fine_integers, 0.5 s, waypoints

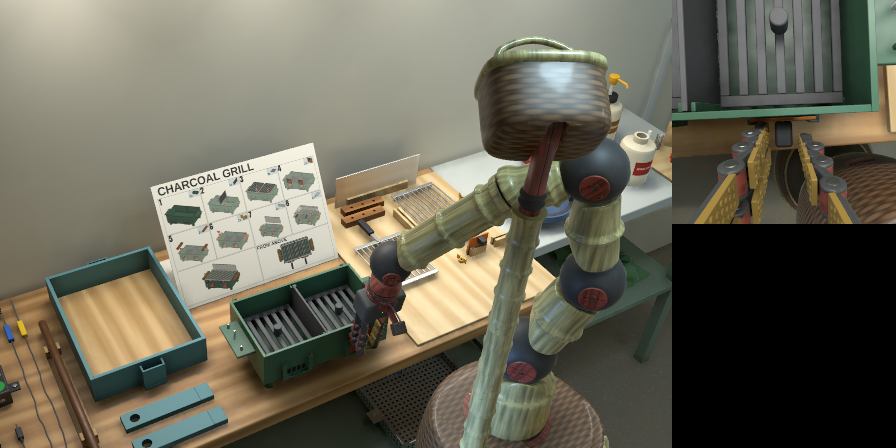R 314 151 932, 22 -5 -97, -19 -98 1, 27. Base. Camera -554 1023 2216, 59 -52 -62, -63 -77 5
31407,15058,93235,30743,-2903,3487,2734,0,0,0

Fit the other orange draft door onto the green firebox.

31720,12775,98846,30739,-2905,3481,2735,-20,-40,-1
